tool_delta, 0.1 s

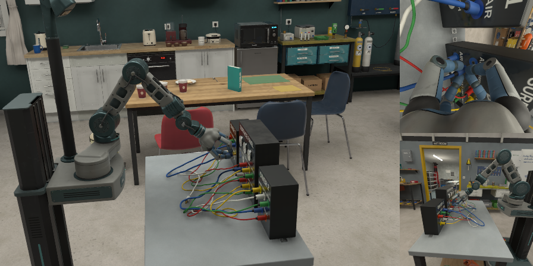R 110 713 1666, 76 64 10, 54 -54 -64, 12, tips 0 -21 155, 10 0 150, 0 9 150, -21 0 155. Base. Camera 862, -1 35 94, 100 3 0

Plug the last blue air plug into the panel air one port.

R500500503500500500488t500503499i504500502m500505502r507499497 B500500500
